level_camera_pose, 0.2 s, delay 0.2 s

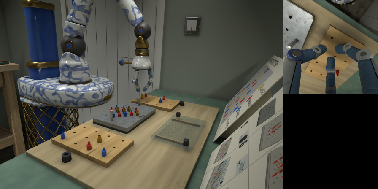R 1 212 827, -1 100 -1, 49 1 87, 21, tips 0 -18 146, 16 9 146, -16 9 147. Base. Camera 301, 1 28 96, 100 -3 0
R500553457499600499549501587021t500500500i500500500m500500500 B500500500

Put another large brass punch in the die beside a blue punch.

R503559466499600500549500587020
